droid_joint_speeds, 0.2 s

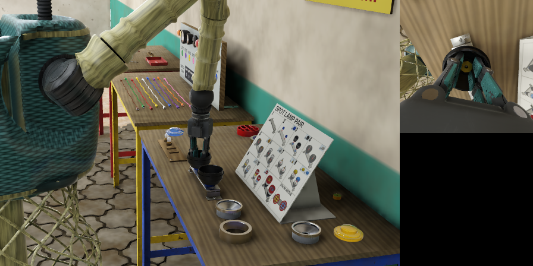R joints 133 6 24 126 -64 -23 32, 558 -68 75, 0 1 -100, 68 -73 -1, 22. Torso joints 713. Base. Camera -313 -1633 751, 46 83 -31, 88 -48 3

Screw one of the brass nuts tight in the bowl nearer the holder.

[0.14, -0.35, -0.24, 0.02, 0.66, 0.37, 1.57, 0.83, 0.001, 0.000, 0.000, 0.00]
